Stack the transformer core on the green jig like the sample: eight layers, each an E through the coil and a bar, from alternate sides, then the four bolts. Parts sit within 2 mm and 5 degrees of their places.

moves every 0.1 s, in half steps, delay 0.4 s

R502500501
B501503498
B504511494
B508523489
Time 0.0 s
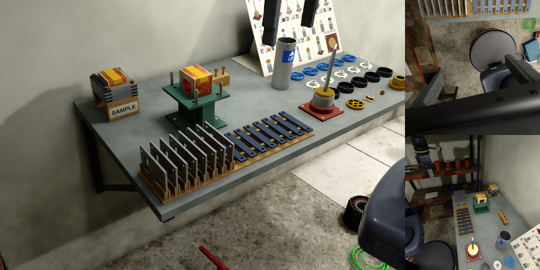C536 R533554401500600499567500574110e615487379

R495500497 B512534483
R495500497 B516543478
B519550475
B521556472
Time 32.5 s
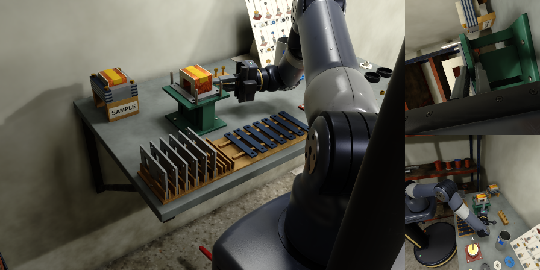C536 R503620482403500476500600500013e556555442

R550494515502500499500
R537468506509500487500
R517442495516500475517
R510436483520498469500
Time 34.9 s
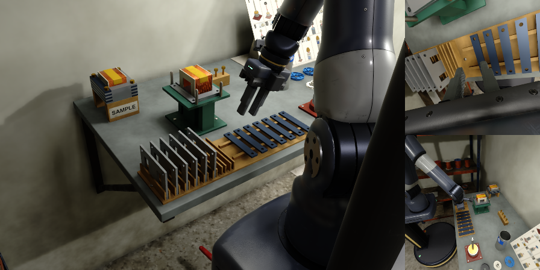C536 R525620442467594492580532551030e549497396

R505518474507498481500
R502508487
R501502496
R502500499500500500500
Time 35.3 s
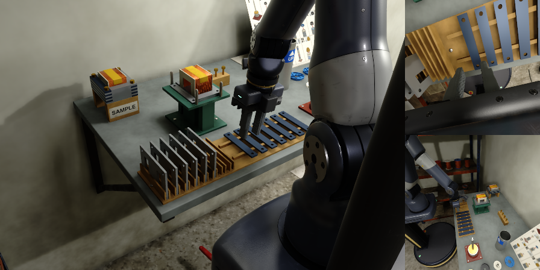C536 R527628432492600500583507555030e542496391

hold
R500502500500500500495
R504512499
R510524497
R513532496
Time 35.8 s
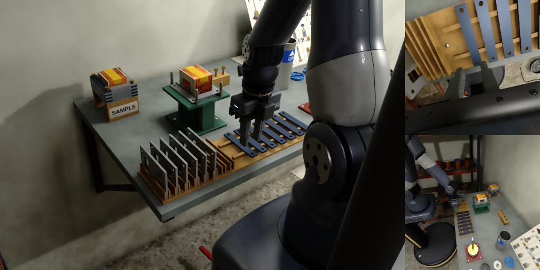C536 R527630430498600502583501556030e540496391

R513536496
R508530498
R504522499
R502510499
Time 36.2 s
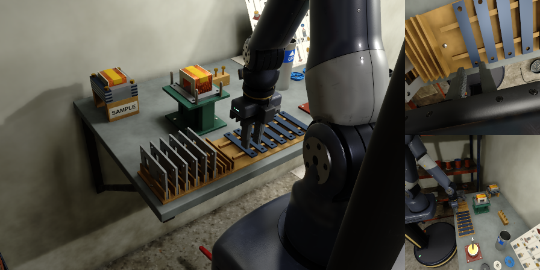C536 R528633429498600502583501555025e539497393

hold
hold
R500498500500500500475
hold
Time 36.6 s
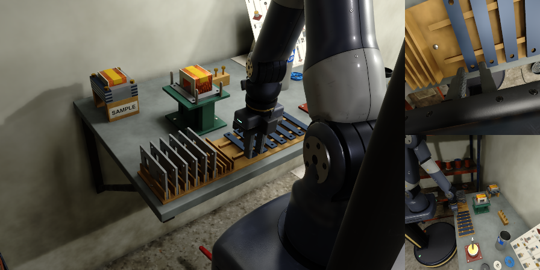C536 R530639429498600502583501556025e538501400

R500500500
hold
R499488498
R499466498
R493440498
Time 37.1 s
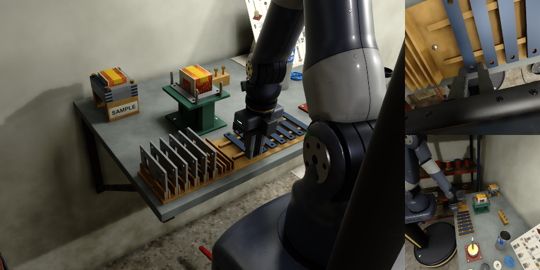C536 R530640429498600502583500555019e538501400

R484416496
R477402494
R475400493
R471402500
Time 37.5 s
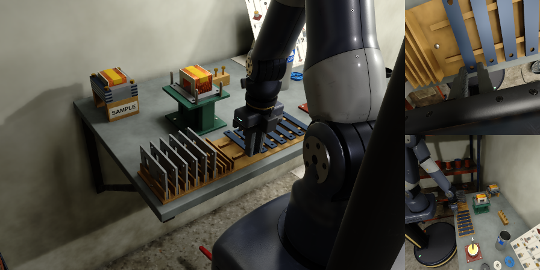C536 R530636429498600502583500556018e539499397

R461404509
R447426526
R432454547
R427480563
